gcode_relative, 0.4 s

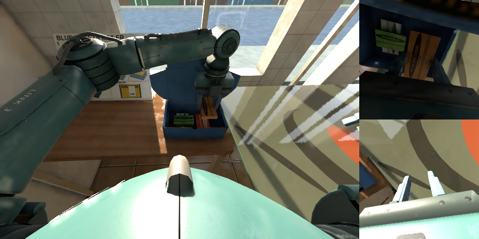R 323 -513 145, 18 23 -96, -30 -91 -28, 40. L 444 -105 111, -1 1 -100, 0 -100 -1, 54. Base. Head 0 49. Camera 107 0 415, 66 0 -75, 0 -100 0

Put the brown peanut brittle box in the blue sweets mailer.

T2 G91 G1 X0.7 Y0.2 Z-14.2 A0.0 B0.0 C0.0 S42.9
